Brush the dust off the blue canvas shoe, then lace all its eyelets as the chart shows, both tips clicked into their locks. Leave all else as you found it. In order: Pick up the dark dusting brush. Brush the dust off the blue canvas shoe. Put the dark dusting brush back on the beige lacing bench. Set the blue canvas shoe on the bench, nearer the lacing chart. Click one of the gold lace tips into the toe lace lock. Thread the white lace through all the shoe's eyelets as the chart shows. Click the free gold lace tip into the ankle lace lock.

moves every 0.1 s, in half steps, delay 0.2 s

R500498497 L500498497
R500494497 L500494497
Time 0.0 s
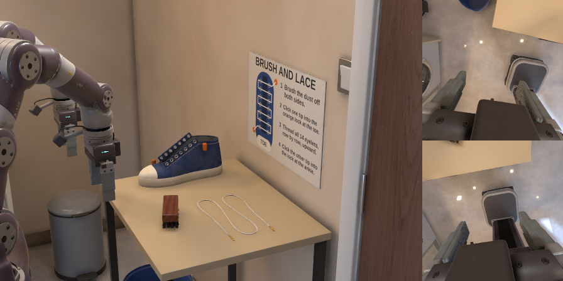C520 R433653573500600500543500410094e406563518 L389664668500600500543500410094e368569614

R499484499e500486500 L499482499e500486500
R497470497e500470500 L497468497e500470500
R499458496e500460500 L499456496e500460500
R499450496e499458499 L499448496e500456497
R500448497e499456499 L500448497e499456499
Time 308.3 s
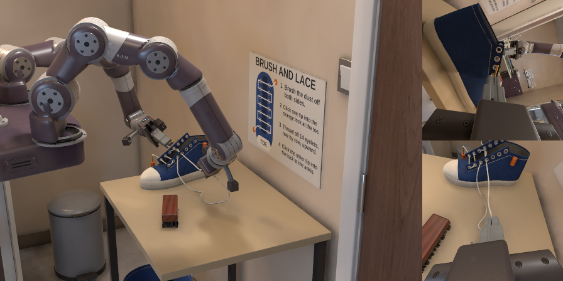C520 R497670640483562576581465548001e467577594 L462672702557511418461416462000e410603729

hold
hold
hold
hold
hold
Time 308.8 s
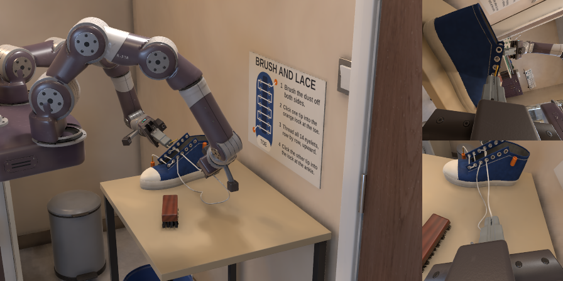C520 R497670640483562576581465548001e467577594 L462672702557511418461416462000e410603729

hold
hold
hold
hold
hold
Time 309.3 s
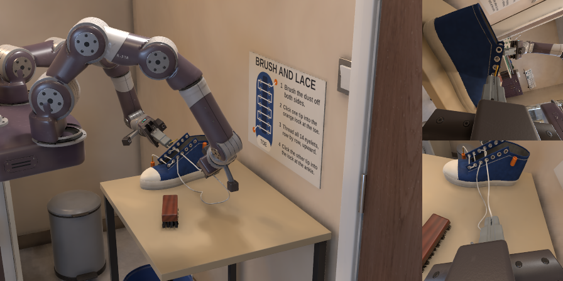C520 R497670640483562576581465548001e467577594 L462672702557511418461416462000e410603729

hold
hold
hold
hold
hold
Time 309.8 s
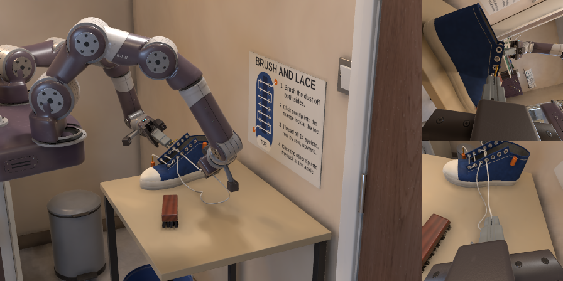C520 R497670640483562576581465548001e467577594 L462672702557511418461416462000e410603729

hold
hold
hold
hold
hold
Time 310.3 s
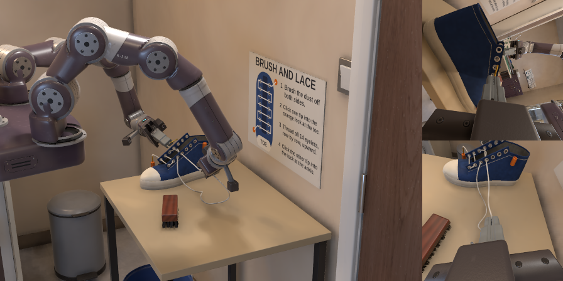C520 R497670640483562576581465548001e467577594 L462672702557511418461416462000e410603729

hold
hold
hold
hold
hold
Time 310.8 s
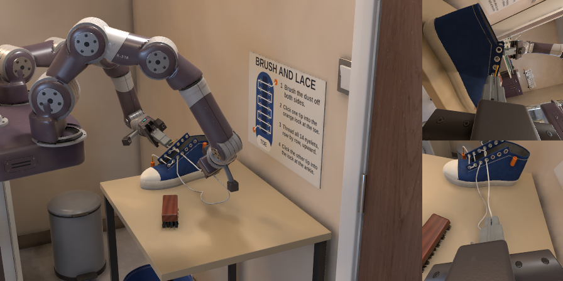C520 R497670640483562576581465548001e467577594 L462672702557511418461416462000e410603729

hold
hold
hold
hold
hold
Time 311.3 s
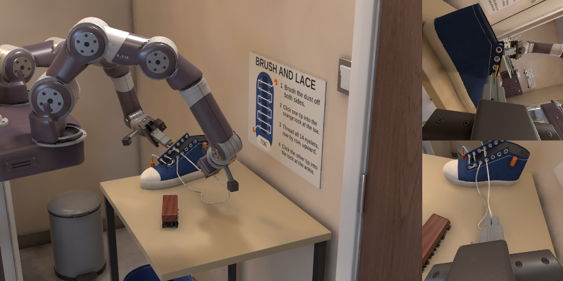C520 R497670640483562576581465548001e467577594 L462672702557511418461416462000e410603729

hold
L497498500500500500513
hold
hold
hold
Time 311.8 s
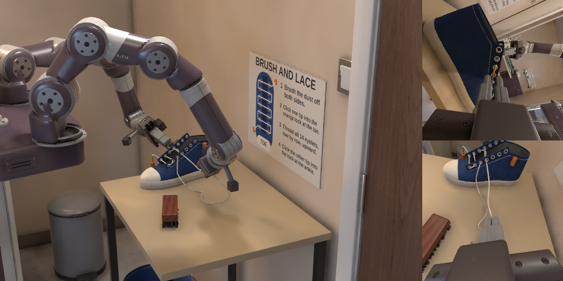C520 R497670640483562576581465548001e467577594 L462672702557511418461416462013e410603729

hold
L489492514504498501500
L476484532510496504500
L474478539524486513500
L480474537542472520500
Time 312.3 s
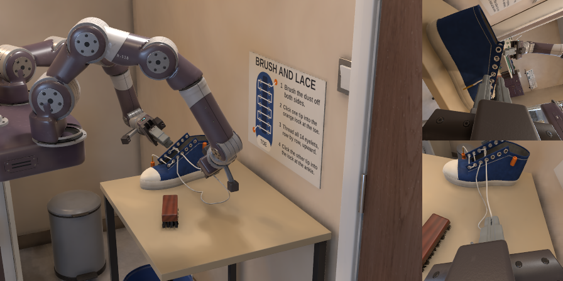C520 R497670640482562576581465548001e467577594 L461671704558513419462417460013e409602730

L484472532554466523500
L483470531556462520500
L486470531556460517500
L484470532555458516500
L484470532552456510500
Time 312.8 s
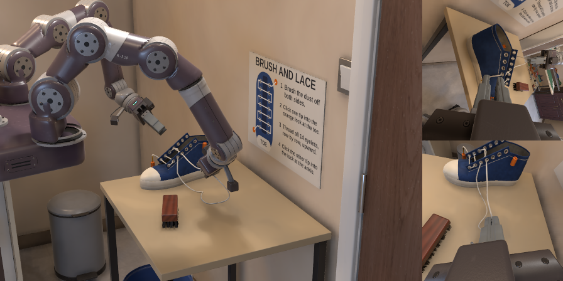C520 R497670640482562576581465548001e467577594 L456664714572551452492438422013e403571728

L484470530554454506500
L484470530552454502500
L484470530552454499500
L491474520542464506500
L501478501527478519500
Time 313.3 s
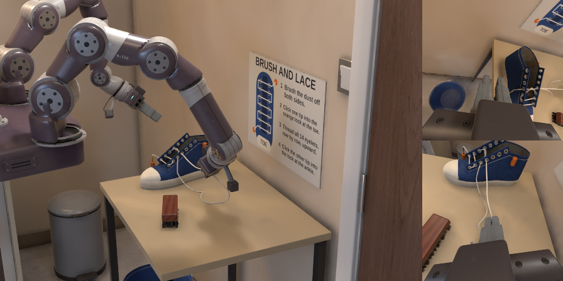C520 R497670640482562576581465548001e467577594 L452656722575564513532481407013e401551711

R501498496 L520486475504496535500
R504498490 L534492452484510552500
R507498487 L537492447477514556500
R506498489 L534490447476514552500
R506498489 L531492449480514551513
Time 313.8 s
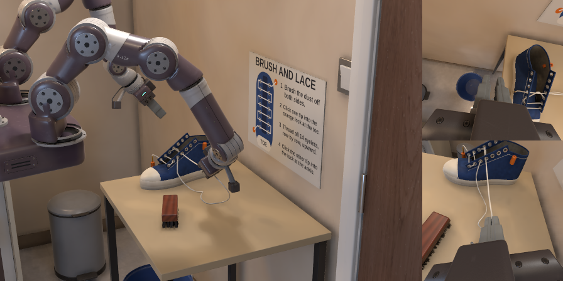C520 R498670639483562576581465548001e467578593 L457652718552582524540501408013e403542694

R507498490 L530494448485522551500
R507498487497500500500 L529498444488534548500
R509498486 L523506444493548538500
R509498486 L516512448497562525500
R506498486 L512516455497568514500
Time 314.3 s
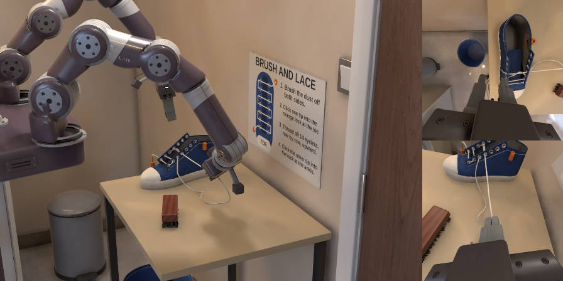C520 R501670635482563575581465548001e468578592 L465651704512599504518502402026e410544688

R506498486 L509516460494568506500
R507498487 L506516469490564490500
R509498489 L506514477486562474500
R503498494499500499500 L504514482486562466500
L503516483488560462500
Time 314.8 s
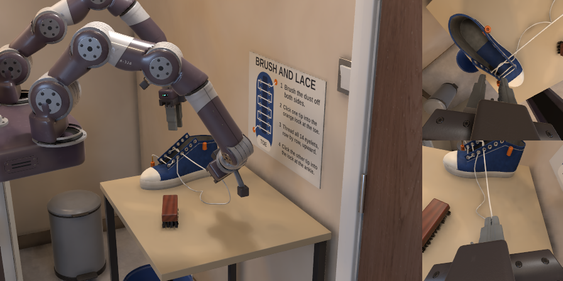C520 R504670631482563575581465548001e469580589 L469656693508600494458498409026e416550685

L503516489492556460500
R497498500 L501516493495552463500
L501522496497534475500
L500532497
L497538500
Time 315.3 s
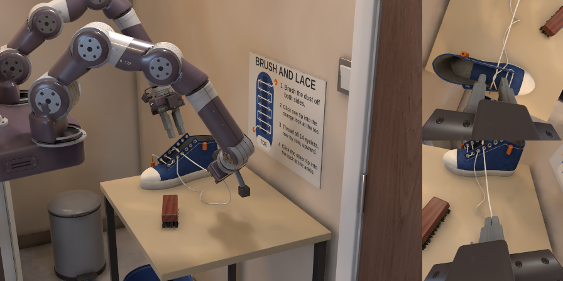C520 R504670631483564575580465548001e470580589 L470661689531592476419512443026e414551690

L497536500
L497522503
hold
L496498501
hold
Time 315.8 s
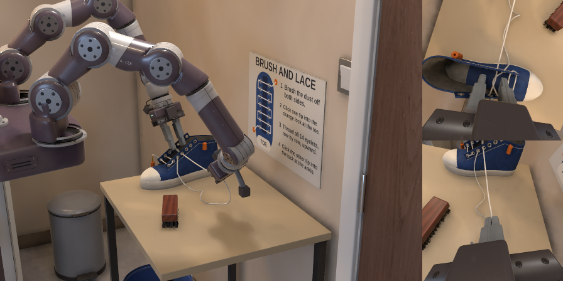C520 R504670631483564575580465548001e470580589 L470669688532591475418514444026e417557692

hold
hold
R500498497
R501498493499502499500
R503498492497502497500
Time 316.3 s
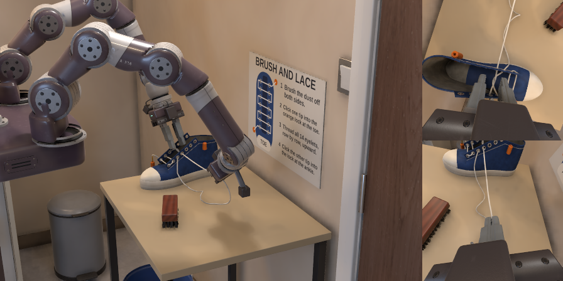C520 R504670631483564575580465548001e470580589 L470669688532591475418514444026e417557692

R503496492
R503498492496500499500
R504498490496502499500
R506498492497502497500
R503498492497500497500
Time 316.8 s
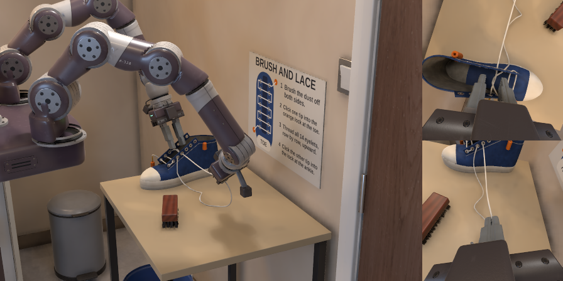C520 R506670628484566573580465548001e470579588 L470669688532591475418514444026e417557692

R503498492496500499500
R503498492496502499500
R503498492497502497500
R503498492
R503498492497500497500
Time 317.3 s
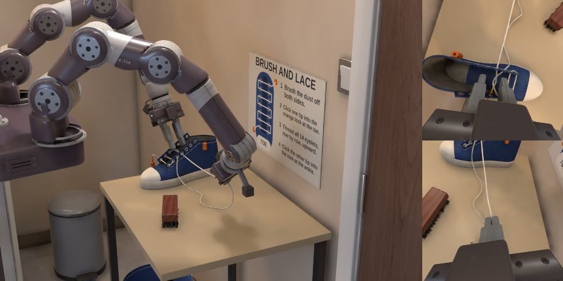C520 R507670626487568572581465548001e469578587 L470669688532591475418514444026e417557692

R503498492
R501498493496502499500
R504498493
R503498492497502497500
R503498492
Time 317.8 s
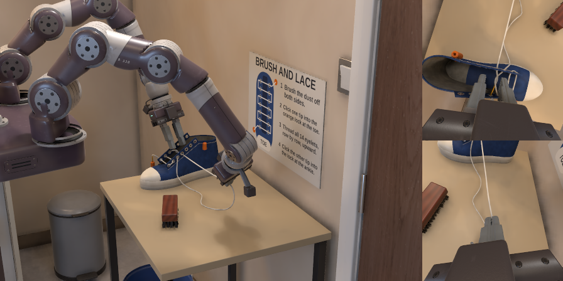C520 R509670623488570570580465548001e469578586 L470669688532591475418514444026e417557692

R503498492497500497500
R503498492496500499500
R503498492496502499500
R504498493
R503498492497502497500
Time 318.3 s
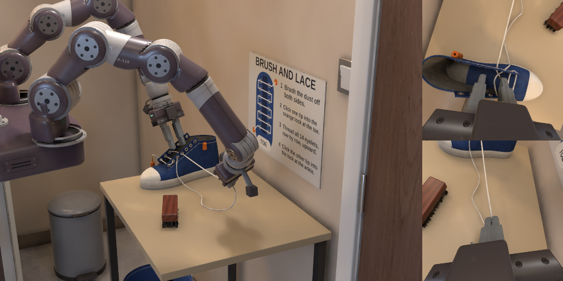C520 R510670621490572568580465549001e469577586 L470669688532591475418514444026e417557692

R503498492
R503496492497500497500
R503498492496500499500
R503498492496502499500
R504498493497502497500
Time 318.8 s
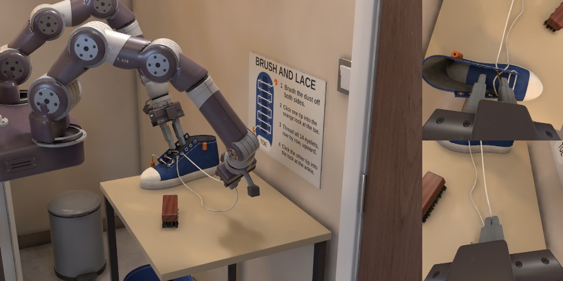C520 R512670618492574567580465549000e469577585 L470669688532591475418514444026e417557692

R503498492
R504498490497500497500
hold
R500496497
hold
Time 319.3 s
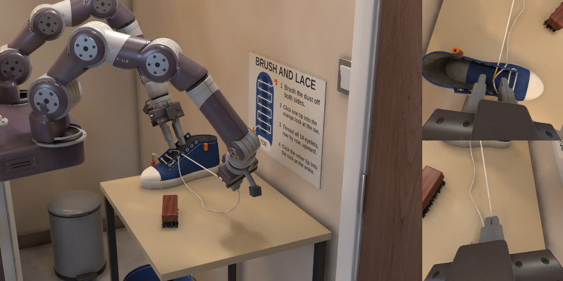C520 R514670616494576565580465549000e469576584 L470669688532591475418514444026e417557692

hold
hold
hold
R497498503
R494496506
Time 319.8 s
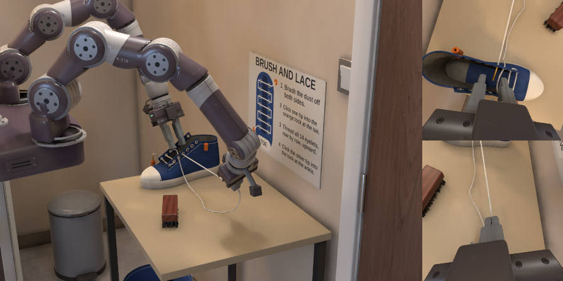C520 R514670616494576565580465549000e469576584 L470669688532591475418514444026e417557692

R493496507
R491496506
R493494504
R496490507
R499476510
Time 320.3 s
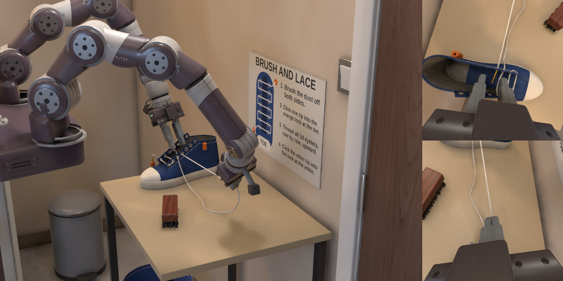C520 R512670617494576565580465549000e469575585 L470669689532591475418514444026e417557692

R500462511
R503454511
R503454511
R503454511
R503454511
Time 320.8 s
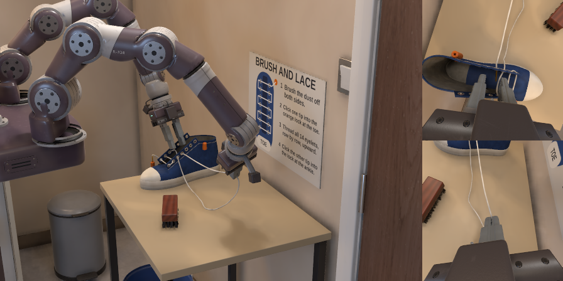C520 R513662620495576565580465549000e467570586 L470669688532591475418514444026e417557692

R503454514500500500500
R501456516
R501456516
R500456514
R498456516
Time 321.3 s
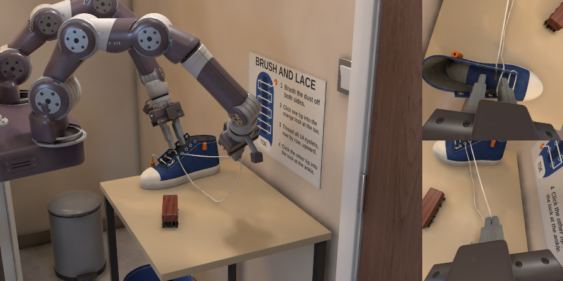C520 R515650623495576564580465549000e464563588 L470669688532591475418514444026e417557692

R500458514
R499474510
R499490504
hold
hold
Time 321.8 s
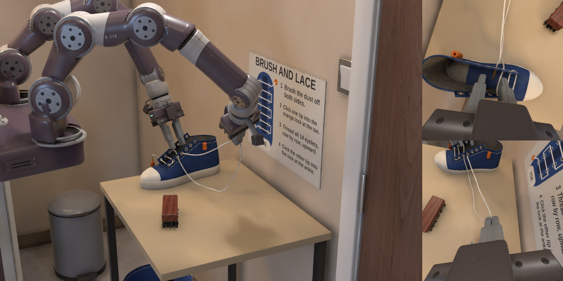C520 R515641627494576565580465549000e462557590 L470669688532591475418514444026e417557692

hold
hold
hold
hold
hold
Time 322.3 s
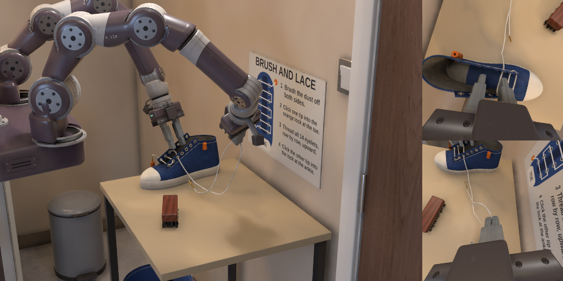C520 R515641627494576565580465549000e462557590 L470669688532591475418514444026e417557692

hold
hold
hold
hold
hold
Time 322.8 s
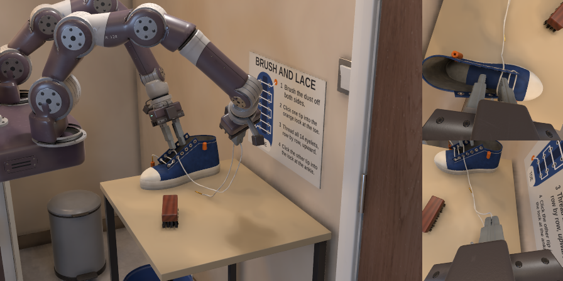C520 R515641627494576565580465549000e462557590 L470669688532591475418514444026e417557692

hold
hold
hold
hold
hold
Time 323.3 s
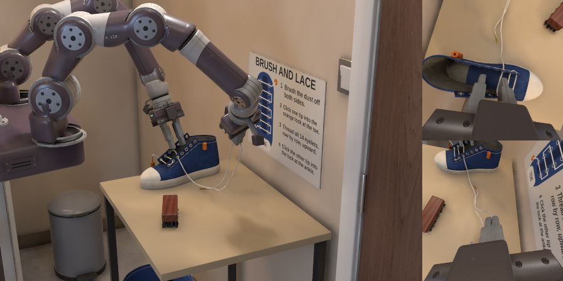C520 R515641627494576565580465549000e462557590 L470669688532591475418514444026e417557692

hold
hold
hold
hold
hold
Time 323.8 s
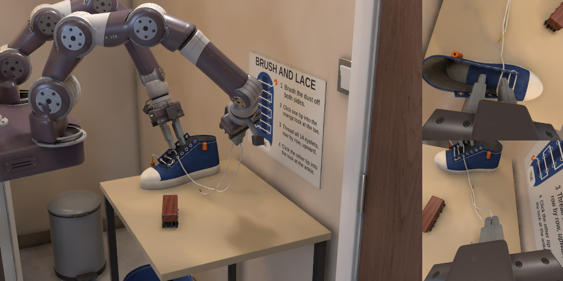C520 R515641627494576565580465549000e462557590 L470669688532591475418514444026e417557692

hold
hold
hold
hold
hold
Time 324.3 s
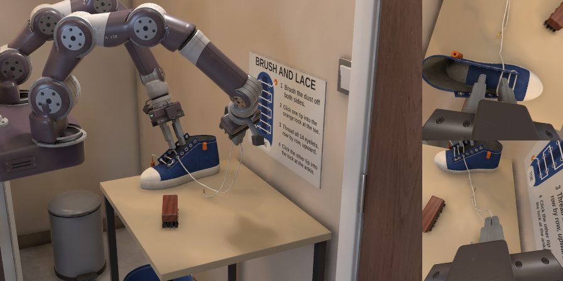C520 R515641627494576565580465549000e462557590 L470669688532591475418514444026e417557692

hold
hold
hold
hold
hold
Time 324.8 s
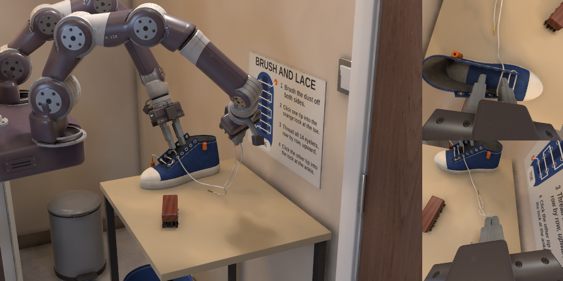C520 R515641627494576565580465549000e462557590 L470669688532591475418514444026e417557692

hold
hold
hold
hold
hold
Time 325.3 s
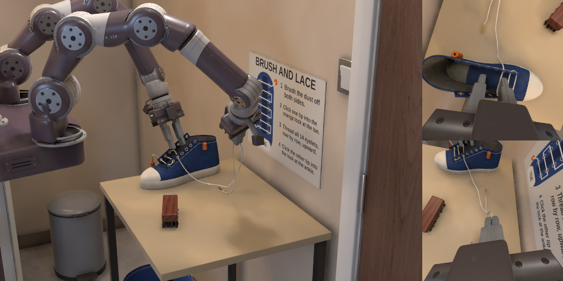C520 R515641627494576565580465549000e462557590 L470669688532591475418514444026e417557692

hold
hold
hold
hold
hold
